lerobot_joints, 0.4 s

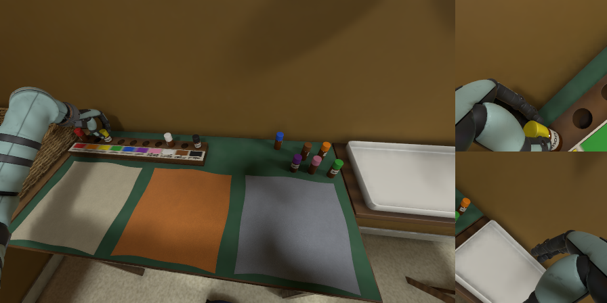R joints -5 96 53 125 -120 101 -172, 422 -368 258, 0 0 -100, 100 0 0, 81, tips 13 -10 103, 18 89 104, 3 90 105. L joints 32 62 13 85 82 -91 31, 571 531 66, 1 0 -100, -99 -12 -1, 14, tips 12 -24 105, 18 -50 106, 3 -52 105. Torso joints 144. Base. Head 12 34. Camera 215 18 468, 63 17 -76, 19 -98 -5
{"right_j1.pos": -4.6, "right_j2.pos": 96.4, "right_j3.pos": 52.6, "right_j4.pos": 124.8, "right_j5.pos": -119.8, "right_j6.pos": 101.2, "right_j7.pos": -172.2, "right_grip.pos": 100, "right_thumb_x.pos": 12.6, "right_thumb_y.pos": -10.3, "right_thumb_z.pos": 103.3, "right_index_x.pos": 17.8, "right_index_y.pos": 89.0, "right_index_z.pos": 104.3, "right_middle_x.pos": 3.4, "right_middle_y.pos": 89.6, "right_middle_z.pos": 105.3, "left_j1.pos": 31.7, "left_j2.pos": 62.2, "left_j3.pos": 12.8, "left_j4.pos": 84.5, "left_j5.pos": 81.9, "left_j6.pos": -91.0, "left_j7.pos": 30.9, "left_grip.pos": 18, "left_thumb_x.pos": 12.1, "left_thumb_y.pos": -24.2, "left_thumb_z.pos": 104.6, "left_index_x.pos": 17.9, "left_index_y.pos": -50.1, "left_index_z.pos": 105.6, "left_middle_x.pos": 3.1, "left_middle_y.pos": -52.4, "left_middle_z.pos": 104.9, "t1.pos": 143.6, "forward.pos": 0.0, "left.pos": 0.0, "turn_left.pos": 0.0, "pan.pos": 11.6, "tilt.pos": 34.3}

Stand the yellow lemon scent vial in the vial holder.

{"right_j1.pos": -4.6, "right_j2.pos": 96.4, "right_j3.pos": 52.6, "right_j4.pos": 124.8, "right_j5.pos": -119.8, "right_j6.pos": 101.2, "right_j7.pos": -172.2, "right_grip.pos": 100, "right_thumb_x.pos": 12.6, "right_thumb_y.pos": -10.3, "right_thumb_z.pos": 103.3, "right_index_x.pos": 17.8, "right_index_y.pos": 89.0, "right_index_z.pos": 104.3, "right_middle_x.pos": 3.4, "right_middle_y.pos": 89.6, "right_middle_z.pos": 105.3, "left_j1.pos": 31.6, "left_j2.pos": 62.2, "left_j3.pos": 12.8, "left_j4.pos": 84.5, "left_j5.pos": 81.8, "left_j6.pos": -90.9, "left_j7.pos": 30.8, "left_grip.pos": 25, "left_thumb_x.pos": 12.9, "left_thumb_y.pos": -20.6, "left_thumb_z.pos": 104.9, "left_index_x.pos": 17.8, "left_index_y.pos": -53.8, "left_index_z.pos": 105.9, "left_middle_x.pos": 3.1, "left_middle_y.pos": -55.6, "left_middle_z.pos": 105.0, "t1.pos": 143.6, "forward.pos": 0.3, "left.pos": 0.0, "turn_left.pos": 0.0, "pan.pos": 11.6, "tilt.pos": 34.3}
